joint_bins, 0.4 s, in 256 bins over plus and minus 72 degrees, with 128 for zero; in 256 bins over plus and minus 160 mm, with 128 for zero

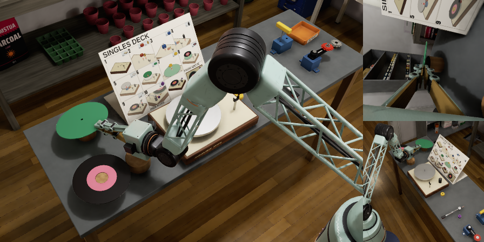R joints -36 50 114 15 -61 86, 895 535 120, 89 37 -25, -23 -9 -97, 2. Torso joints 159. Camera 0 806 1207, 52 -38 -76, -58 -81 1

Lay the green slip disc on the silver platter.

121 119 139 148 122 128 0 128
